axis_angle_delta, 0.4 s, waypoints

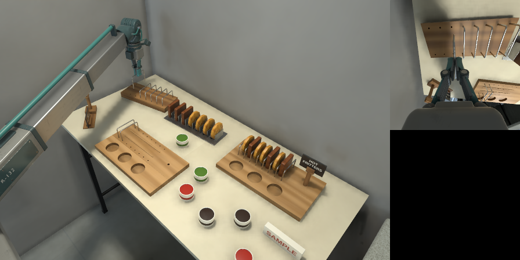R 923 416 927, 0 0 -100, 23 -97 0, 3. Base. Camera 224 -673 1636, 54 54 -65, 70 -71 0

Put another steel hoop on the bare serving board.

position: -11.3 -13.0 2.4; rotation: 0.04 -0.04 -1.00 5.9; gripper: 0.0
base: 0.0 0.0 0.0
